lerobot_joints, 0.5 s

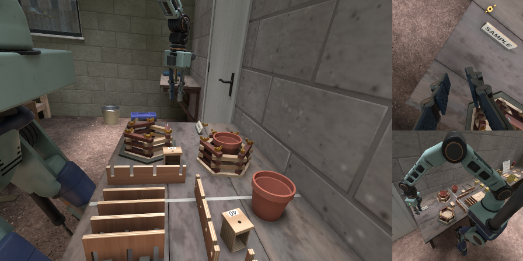R joints -59 51 -11 85 12 45 -6, 378 447 145, 0 0 -100, 77 -64 0, 30. Torso joints 364. Base. Camera 330 -398 334, 16 91 -38, 99 -14 8
{"j1.pos": -59.2, "j2.pos": 51.4, "j3.pos": -10.6, "j4.pos": 85.3, "j5.pos": 11.9, "j6.pos": 44.6, "j7.pos": -6.4, "grip.pos": 22, "t1.pos": 364.3, "forward.pos": 0.0, "left.pos": 0.0, "turn_left.pos": 0.0}

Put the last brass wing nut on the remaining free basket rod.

{"j1.pos": -47.4, "j2.pos": 57.1, "j3.pos": 0.1, "j4.pos": 72.3, "j5.pos": -0.1, "j6.pos": 50.6, "j7.pos": -52.0, "grip.pos": 22, "t1.pos": 363.6, "forward.pos": -0.1, "left.pos": -0.2, "turn_left.pos": 0.0}
